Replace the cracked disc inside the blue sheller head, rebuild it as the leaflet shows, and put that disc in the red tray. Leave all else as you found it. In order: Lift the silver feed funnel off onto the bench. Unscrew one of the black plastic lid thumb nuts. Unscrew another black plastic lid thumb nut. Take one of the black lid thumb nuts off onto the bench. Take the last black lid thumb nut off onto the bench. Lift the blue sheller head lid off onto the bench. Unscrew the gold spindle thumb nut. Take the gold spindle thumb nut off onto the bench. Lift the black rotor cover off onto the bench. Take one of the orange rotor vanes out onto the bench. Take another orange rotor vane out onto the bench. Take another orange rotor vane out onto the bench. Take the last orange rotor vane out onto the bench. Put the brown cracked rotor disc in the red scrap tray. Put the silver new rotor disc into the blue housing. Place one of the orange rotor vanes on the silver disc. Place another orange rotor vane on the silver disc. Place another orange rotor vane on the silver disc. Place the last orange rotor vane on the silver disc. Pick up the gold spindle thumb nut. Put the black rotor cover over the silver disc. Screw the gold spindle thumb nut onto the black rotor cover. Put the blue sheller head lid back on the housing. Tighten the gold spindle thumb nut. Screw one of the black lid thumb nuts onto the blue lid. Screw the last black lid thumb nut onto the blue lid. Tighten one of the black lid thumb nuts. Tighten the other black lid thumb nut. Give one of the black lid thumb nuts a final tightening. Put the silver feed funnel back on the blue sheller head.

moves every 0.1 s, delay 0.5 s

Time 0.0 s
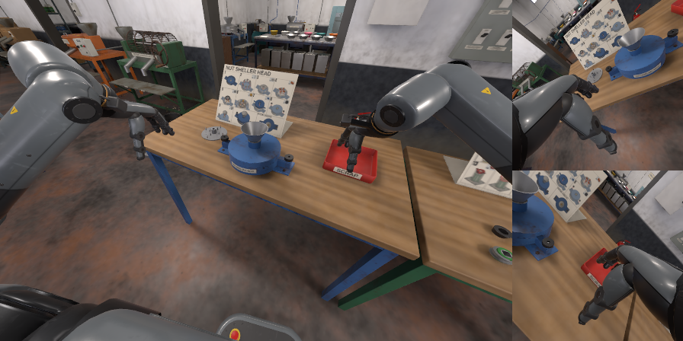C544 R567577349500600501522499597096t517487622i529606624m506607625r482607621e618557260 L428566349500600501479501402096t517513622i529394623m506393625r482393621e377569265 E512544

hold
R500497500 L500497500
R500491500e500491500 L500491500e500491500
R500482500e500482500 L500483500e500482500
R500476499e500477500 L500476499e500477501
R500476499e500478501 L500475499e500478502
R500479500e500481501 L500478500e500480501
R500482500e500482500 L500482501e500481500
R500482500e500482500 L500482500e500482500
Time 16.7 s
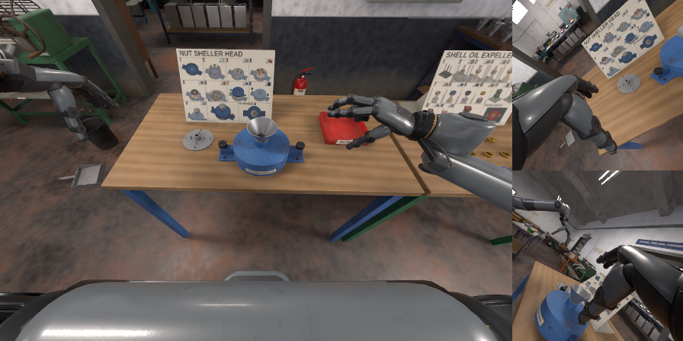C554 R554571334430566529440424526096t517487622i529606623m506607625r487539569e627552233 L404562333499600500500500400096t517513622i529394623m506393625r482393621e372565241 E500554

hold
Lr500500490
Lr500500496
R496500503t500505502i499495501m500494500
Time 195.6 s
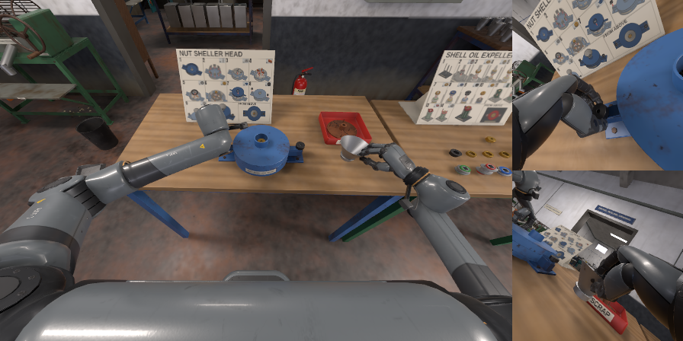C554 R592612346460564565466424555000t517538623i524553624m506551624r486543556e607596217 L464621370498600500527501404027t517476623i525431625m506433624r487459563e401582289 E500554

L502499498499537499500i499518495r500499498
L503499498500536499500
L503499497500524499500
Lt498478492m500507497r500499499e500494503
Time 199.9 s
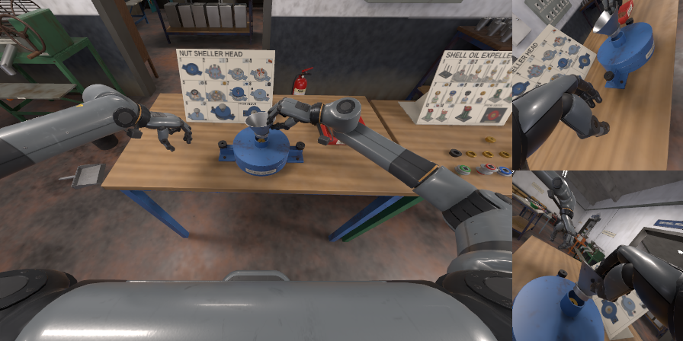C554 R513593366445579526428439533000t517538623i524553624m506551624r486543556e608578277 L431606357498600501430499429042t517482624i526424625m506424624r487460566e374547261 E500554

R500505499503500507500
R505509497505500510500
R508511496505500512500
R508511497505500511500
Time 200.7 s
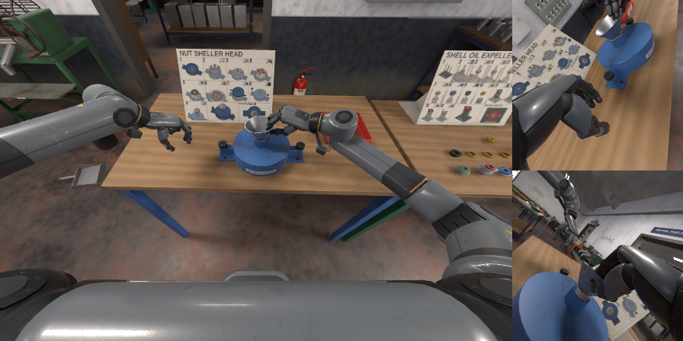C554 R513599365440574531431433528000t517538623i524553624m506551624r486543556e606585274 L431606357499600501430499429042t517482624i526424625m506424624r487460566e374547261 E500554

R500500500
hold
hold
Rt501513496i500494498m500494497
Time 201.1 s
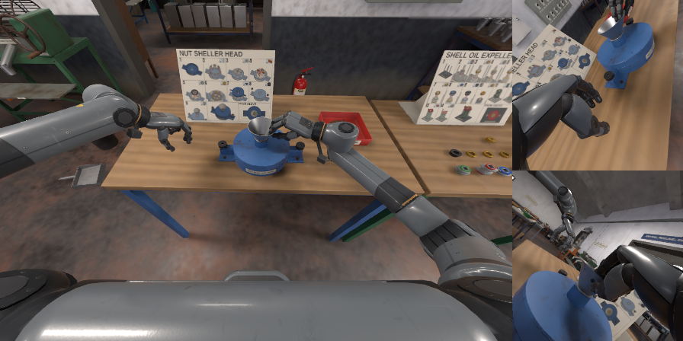C554 R515601364435568534437427526000t517538622i524552624m506551624r486543556e603594268 L431606357498600501430499429042t517482624i526424625m506424624r487460566e374547261 E500554

R500499500t501500500i500499500m500499500
Rt500499500i500501500m500501500
R500499500t500499500i500502500m500502500
Rt500499499m500502499
R501499499t500498499i500503499m500502499
R503496498t500491500i501509500m500512500r500499504
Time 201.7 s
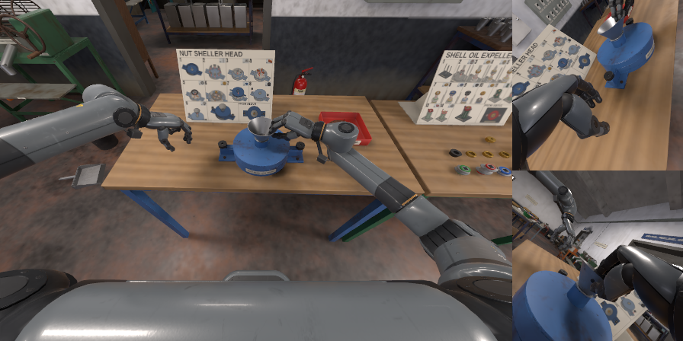C554 R514602364435568534437427526000t517538623i524553624m506551624r486543556e603594268 L431606357498600501430499429042t517482624i526424625m506424624r487460566e374547261 E500554

R506492497t500485501i501515501m500517501r500497506e503499496
R511485494t500488501i501514501m500515501r500497507
R514480492t500494500m500508500r500499505
R511478495499500499500t500499500r500500504
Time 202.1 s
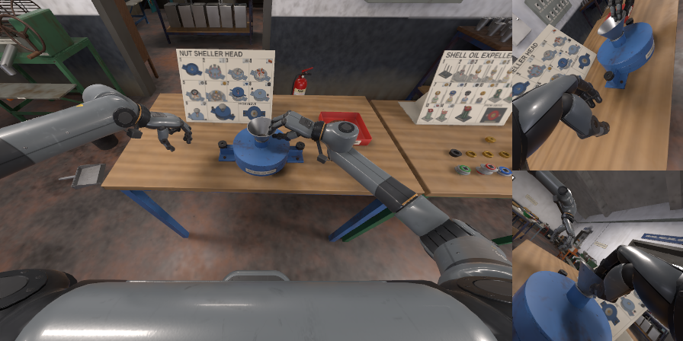C554 R514601364435568534437427526002t517535623i524555624m506553625r486543556e603594268 L431606357498600501430499429042t517482624i526424625m506424624r487460566e374547261 E500554

R507480498498500498500r500500503
R514483497496502494500r500500502
R526487494493503490500
R535491492491504487500
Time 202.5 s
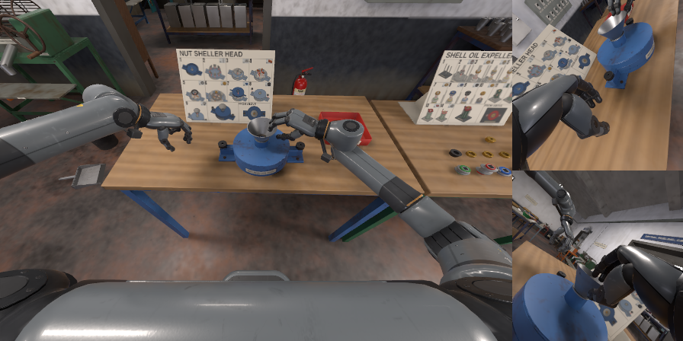C554 R517598363435568534437427526029t517523623i525568625m506569625r487540562e605592266 L431606357498600501430499429042t517482624i526424625m506424624r487460566e374547261 E500554

R538495491490504486500
R538497491491504486500
R538499492491505487500
R538500491490505487500
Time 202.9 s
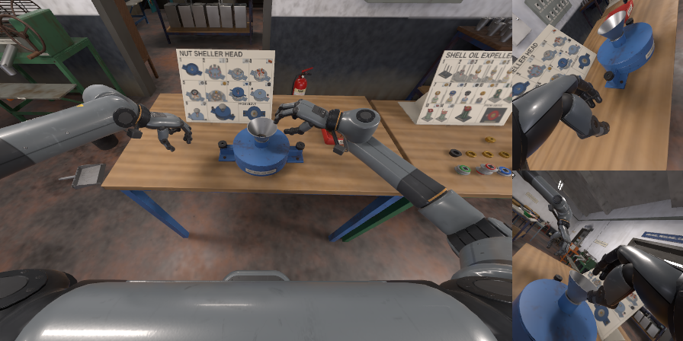C554 R523589361439572533434431529033t517522623i526571625m506571625r487540566e612584266 L431606357499600501430499429042t517482624i526424625m506424624r487460566e374547261 E500554

R539501491490504486500
R538501492491504486500
R538501492491504486500
R538501492490504486500
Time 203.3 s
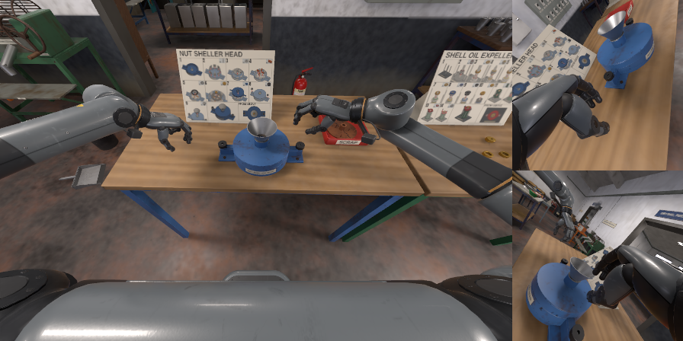C554 R539587357457587525424450542033t517522623i526571625m506571625r487540566e621564261 L431606357498600501430499429042t517482624i526424625m506424624r487460566e374547261 E500554

R537501493490504487500
R530501494492504489500
R522500495495503491500
R511500497497501495500
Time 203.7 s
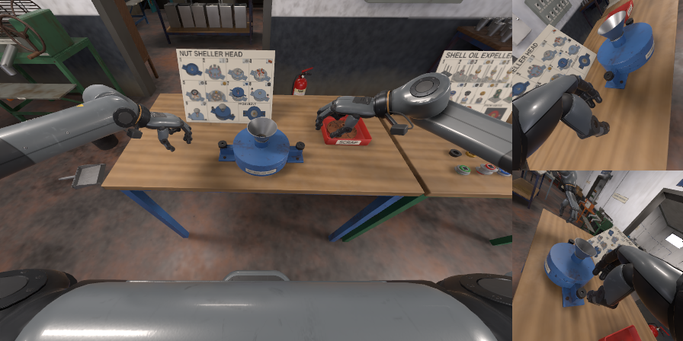C554 R557588353477596515420472553033t517522623i526571625m506571625r487540566e624548256 L431606357498600501430499429042t517482624i526424625m506424624r487460566e374547261 E500554

R504500499
hold
hold
hold
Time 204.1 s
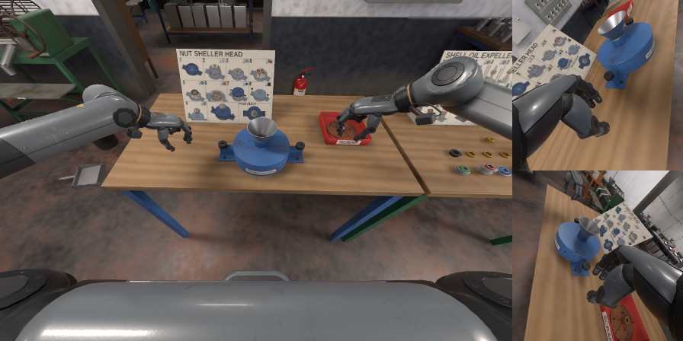C554 R573588349496600502421495561033t517522623i526571625m506571625r487540566e625540254 L431606357498600501430499429042t517482624i526424625m506424624r487460566e374547261 E500554

hold
hold
hold
hold
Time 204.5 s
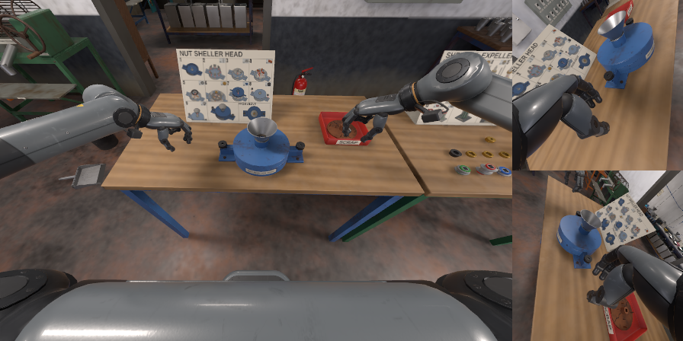C554 R576588348500600500421500562033t517522623i526571625m506571625r487540566e625539254 L431606357498600501430499429042t517482624i526424625m506424624r487460566e374547261 E500554

hold
hold
hold
hold
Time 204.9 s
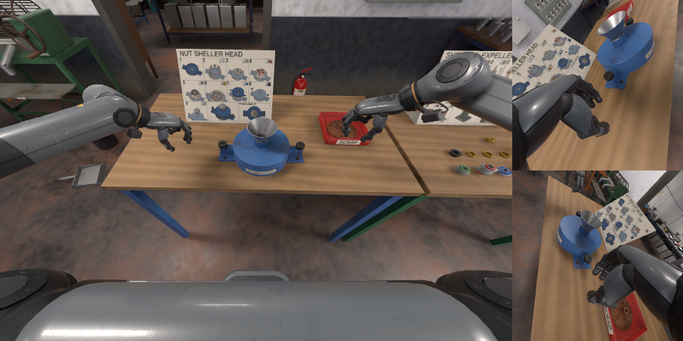C554 R576588348500600500421500562033t517522623i526571625m506571625r487540566e624539254 L431606357498600501430499429042t517482624i526424625m506424624r487460566e374547261 E500554

hold
hold
hold
hold
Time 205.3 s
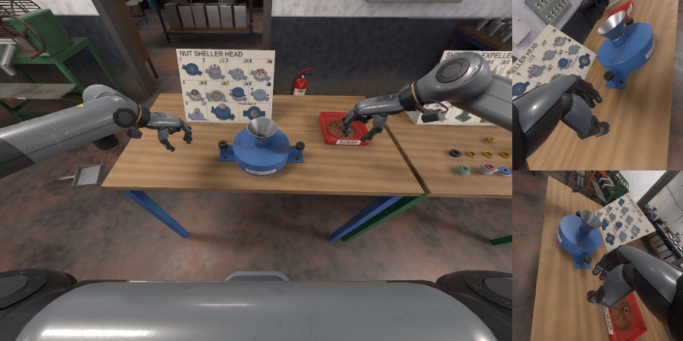C554 R576588348500600500421500562033t517522623i526571625m506571625r487540566e624539254 L431606357498600501430499429042t517482624i526424625m506424624r487460566e374547261 E500554

done
